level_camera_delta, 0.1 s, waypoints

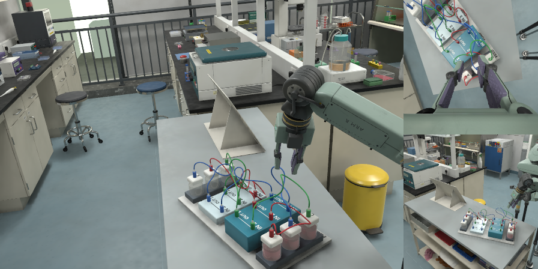R 180 477 847, -7 94 33, 99 11 -10, 30. Base. Camera 750, -3 41 91, 100 8 0

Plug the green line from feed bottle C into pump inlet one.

R577510553501500499500 B500500500
